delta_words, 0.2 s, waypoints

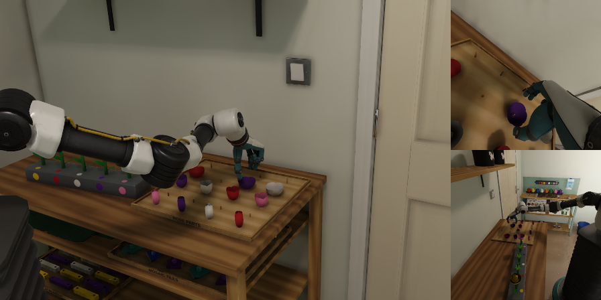R 35 623 1398, 1 100 0, 54 0 84, 68, tips 14 5 124, 23 88 125, 6 88 125, -10 40 66, -21 39 59. Base. Camera 693, -2 37 93, 100 5 0

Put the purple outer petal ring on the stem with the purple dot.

R right 1 down 13 open 1t500500500r500500500l501500499 B500500500
